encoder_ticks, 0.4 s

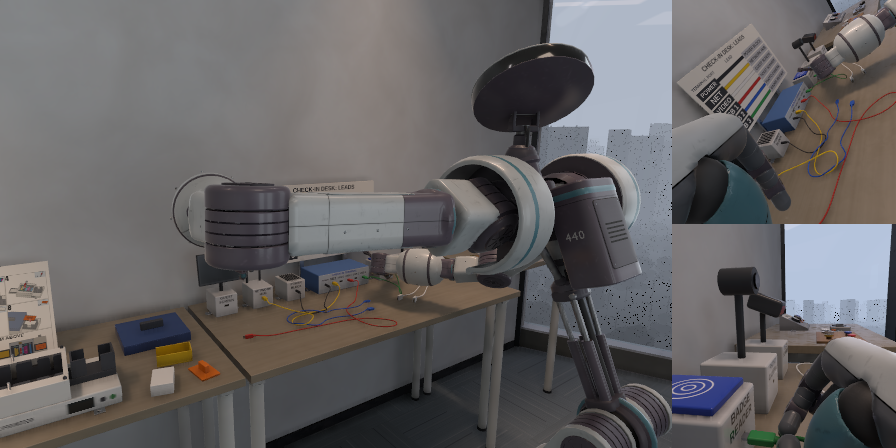R joints 71 22 -52 62 -21 -93 133, 938 -364 839, 57 -37 -73, -13 -92 37, 0, tips 23 46 133, 28 66 137, 9 56 78. L joints 58 95 -38 108 -55 48 128, 596 481 1088, 16 -10 -98, -60 78 -18, 10, tips 22 -37 154, 23 -79 155, 9 -55 93. Torso joints 482. Base. Camera -472 917 1425, 81 -55 -18, -56 -83 0
2851,2297,1455,2758,1812,990,3559,0,23,46,133,28,66,137,9,56,78,2706,3123,1613,3279,1423,2599,3510,10,22,-37,154,23,-79,155,9,-55,93,482,0,0,2048

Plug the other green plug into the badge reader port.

2851,2296,1456,2749,1812,997,3560,0,25,51,131,29,60,133,9,56,78,2706,3123,1613,3279,1423,2599,3510,10,22,-37,154,22,-79,155,9,-55,93,482,0,0,2048
